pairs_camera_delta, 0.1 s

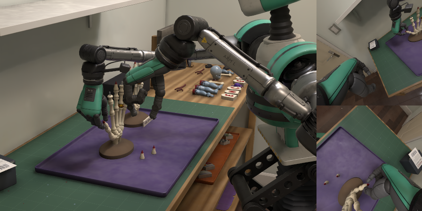R -168 51 1460, 18 59 79, -29 80 -53, 6, tips 15 32 125, 16 61 126, 6 45 63, -11 43 56, -22 42 51. L -33 14 1055, -2 95 31, 96 11 -27, 16, tips 15 -25 125, 15 -68 125, 7 -44 74, -10 -41 66, -22 -39 60. Base. Camera 644, 3 -95 -31

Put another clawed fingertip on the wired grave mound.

R: position x=+0 y=+0 z=+0 grip=+9 thumb thumb_x=+0 thumb_y=-6 thumb_z=+0 index index_x=-1 index_y=+7 index_z=+0 middle middle_x=+0 middle_y=-1 middle_z=+5 ring ring_x=+0 ring_y=-2 ring_z=+6 little little_x=+1 little_y=-2 little_z=+5 | L: position x=+0 y=+0 z=+0 grip=-1 thumb thumb_x=+0 thumb_y=+0 thumb_z=+0 index index_x=+0 index_y=+1 index_z=+0 middle middle_x=+0 middle_y=+0 middle_z=+0 ring ring_x=+0 ring_y=+0 ring_z=+0 little little_x=+0 little_y=-1 little_z=+0 | base forward=+0 left=+0 turn_left=+0.0
